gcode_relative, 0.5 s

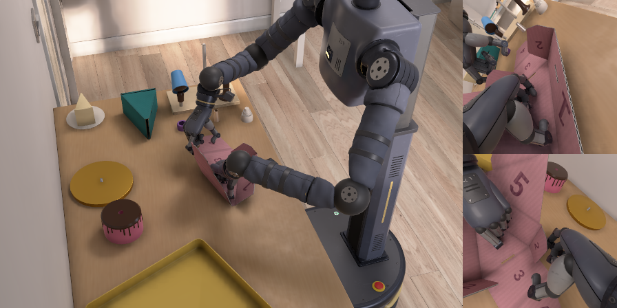R 506 -37 902, -22 18 -96, 90 42 -12, 31, tips 16 16 107, 16 79 108, 6 44 75, -10 40 66, -21 39 60. L 481 100 849, 13 -1 -99, 4 100 0, 30, tips 16 -16 107, 16 -79 107, 6 -44 74, -10 -40 66, -21 -39 59. Base. Camera 842 1374 2167, -21 -72 -66, -96 29 0

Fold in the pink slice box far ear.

T1 G91 G1 X-11.3 Y34.2 Z4.5 A1.9 B-3.6 C-18.3 S30.2
T1 M100 (index) 0.6 -1.1 -0.8
T2 G91 G1 X0.0 Y0.0 Z0.0 A0.0 B0.0 C0.0 S36.0
